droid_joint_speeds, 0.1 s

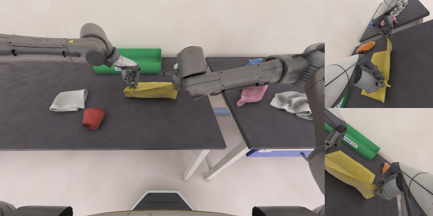R joints 82 51 -80 132 43 -89 102, 598 -66 114, 13 1 -99, 99 -1 13, 0, tips 17 43 135, 27 55 136, 7 54 136, -11 51 132. L joints 89 68 -83 121 89 -50 19, 601 145 114, -6 9 -99, -57 81 11, 0, tips 17 -42 134, 25 -56 136, 9 -58 136, -11 -51 131. Torso joints 587. Base. Head 0 49. Camera 134 1 483, 66 0 -75, 0 -100 0

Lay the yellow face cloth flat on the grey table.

[-0.20, -0.08, -0.27, 0.35, -0.55, -0.28, 0.30, 1.00, 0.000, 0.000, 0.000, 0.000, 0.000, 0.000, 0.000, 0.000, 0.000, 0.000, 0.000, 0.000, -0.09, 0.03, -0.13, 0.33, -0.33, -0.06, 0.35, 1.00, 0.000, 0.000, 0.000, 0.000, 0.000, 0.000, 0.000, 0.000, 0.000, 0.000, 0.000, 0.000, 0.001, 0.000, 0.000, 0.00, 0.00, 0.00]
